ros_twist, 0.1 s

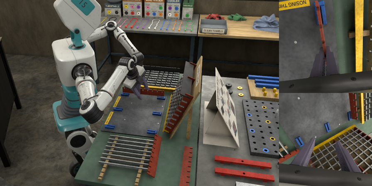R 344 -333 242, 42 21 -88, 79 40 47, 59. L 432 -30 46, -1 -1 -100, 56 83 -1, 5. Base. Camera -151 -1536 1082, 31 78 -54, 93 -38 -2

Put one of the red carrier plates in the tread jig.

right_twist: {linear: {x: -0.065, y: -0.226, z: -0.051}, angular: {x: -0.06, y: 0.19, z: -0.53}}
right_gripper: {position: 0.059}
left_twist: {linear: {x: -0.001, y: 0.000, z: 0.000}, angular: {x: 0.02, y: -0.06, z: -0.07}}
left_gripper: {position: 0.000}
cmd_vel: {linear: {x: 0.000, y: 0.000}, angular: {z: 0.00}}
